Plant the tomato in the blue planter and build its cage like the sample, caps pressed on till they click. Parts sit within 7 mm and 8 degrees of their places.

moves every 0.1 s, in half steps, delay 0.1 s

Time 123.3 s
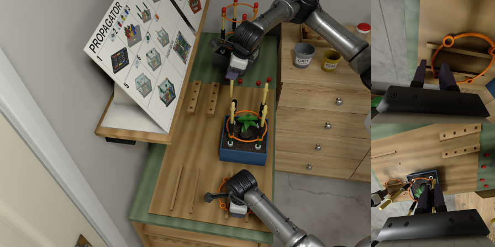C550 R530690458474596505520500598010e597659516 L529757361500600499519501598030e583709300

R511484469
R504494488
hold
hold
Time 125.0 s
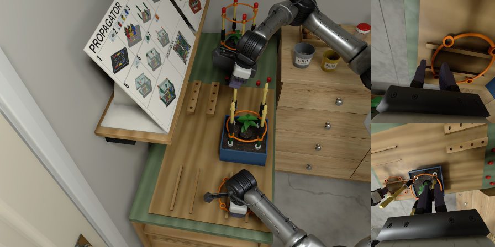C550 R532695453475597505520500598010e595660514 L529758361500600500519500598030e583709300

L502542499
L500538500e501512504
L500522500
hold
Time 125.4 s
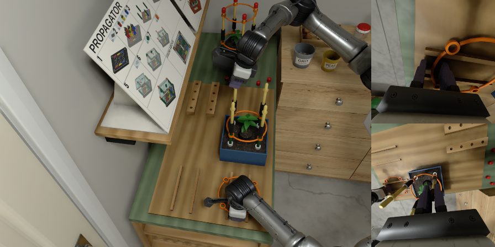C550 R532695453475597505520500598010e595660514 L529766361500600500519500598030e583713300

hold
R500504500500500500518 L500500500500500500470
hold
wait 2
L502500499
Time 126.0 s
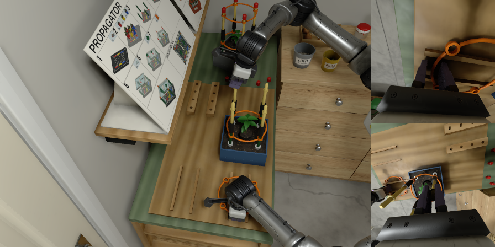C550 R532696453475597505520500598020e595660514 L529766361500600500519500598018e583713301

hold
R500498500
hold
R500496500 L500498500
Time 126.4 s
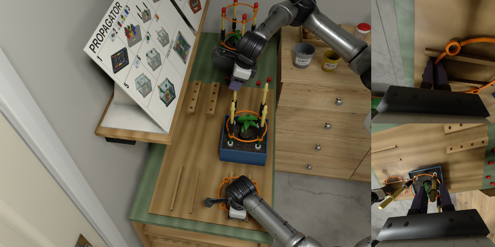C550 R532696453475597505520500598028e595660514 L529766361500600500519500598008e583713300

R500480500e502488496 L499482503
R501462502500500500510e506478494 L500462507
R503452515500504500500 L501432516
R505454533499512498500 L503408527
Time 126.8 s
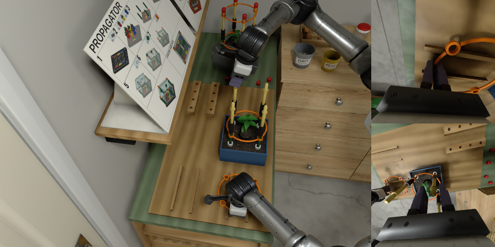C550 R532691454475597505520500598029e595658513 L529760362500600500519500598008e583711301

R511478564495522496500 L505396533
R513510592495530496500 L506396534
R512538602495532496500e542532554 L505398533e485442524
R509556594494532494500e542532549 L506398532
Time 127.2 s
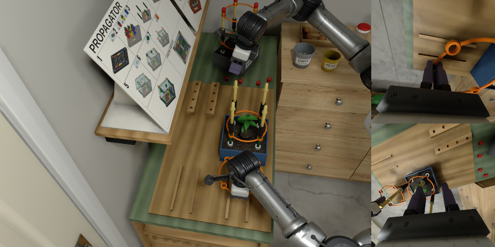C550 R534688469478597507537502593038e601659520 L530738369500600500519500598008e580701304

R507568587494534494500e536540544 L505396530
R503576582497534495500 L505396530
R503580577497534495500 L506396532e495422532
R501584574495534496500 L506396532e499412534
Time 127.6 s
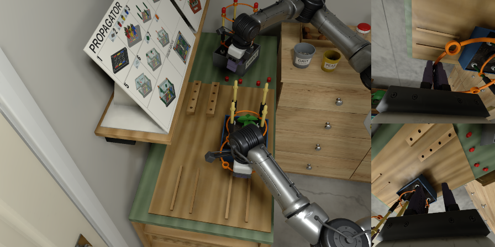C550 R536704488484598507560504580038e609668529 L531715376500600500519500598008e578689310

R498586570495534496500 L505396533e504410538
R498588570494534494500 L509402539e508410545
R498586570494536494500 L514414553e511418553
R500588569494536494500 L517432573e506442568
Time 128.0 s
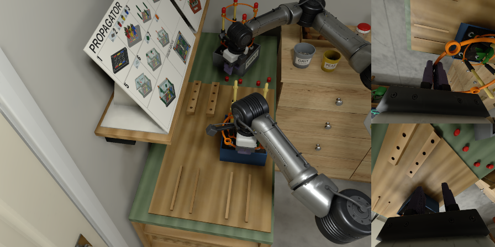C550 R535725505491599506581504559038e615678535 L534691386500600500519500598008e579665321

R498584570495536496500 L520464589e498468580
R500582572495536496500 L521490601
R500582572494538494500 L521506606
R501582574494538494500 L520510599
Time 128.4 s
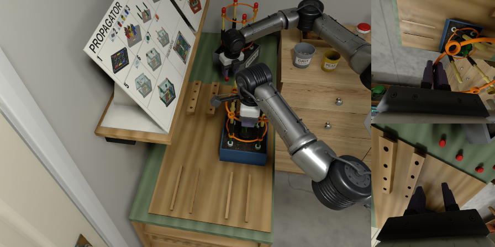C550 R535743521496600504594502534038e616685537 L538687407500600500519500598008e579661339

R499580575495536496500 L516510578
R500574572495534496500 L510506551
R499558553496524498500 L504504524
R499540534497516499500e488506493
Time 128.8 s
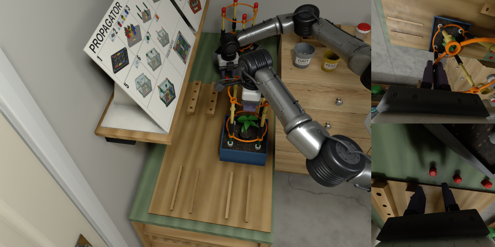C550 R535758535500600500599500512038e614689537 L541688419500600500519500598008e579662349

R497518517e495500496
hold
R500500500
hold
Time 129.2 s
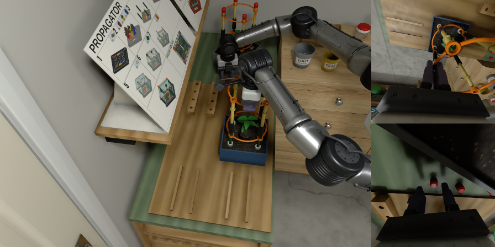C550 R535761538500600500600500507038e613691536 L540689419500600500519500598008e579662350

L500500500
L500504500501500497500
L500510500
L500516500501500497500
L500518500e498502497
